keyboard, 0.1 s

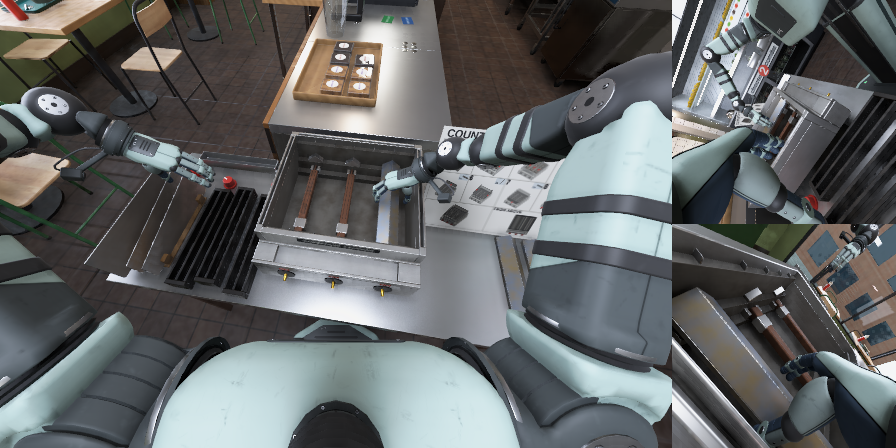R 160 527 381, 1 100 2, -99 0 14, 69, tips 12 -1 104, 19 80 105, 5 80 105, -8 34 55. L -334 392 335, 11 98 16, -98 9 16, 81, tips 13 10 103, 18 -89 104, 3 -89 105, -11 -90 102. Base. Head 0 60. Camera 1388, 0 87 49, 100 0 0

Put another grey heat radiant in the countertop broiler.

R> d1 r21 s1
